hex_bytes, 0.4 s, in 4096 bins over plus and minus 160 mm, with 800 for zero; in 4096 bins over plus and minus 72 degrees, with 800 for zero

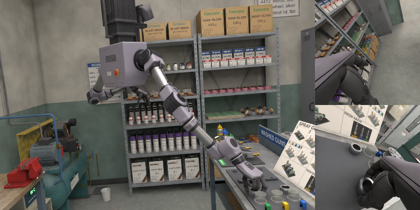R 388 555 1076, 0 100 -1, 77 -1 -63, 43, tips 15 17 124, 23 75 126, 5 75 125, -11 40 66, -27 38 60. L -138 260 2147, 0 100 0, -76 0 -65, 96, tips 15 12 123, 26 -105 124, 5 -106 125, -16 -106 122, -40 -102 103. Base. Camera 583, -1 13 99, 100 8 0

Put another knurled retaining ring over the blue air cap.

800800800800800800BFC8129057C37FA7887E38007947DD8028017E28008007E5800800800800800800000800800800800800800800800800800800800800800800800800800
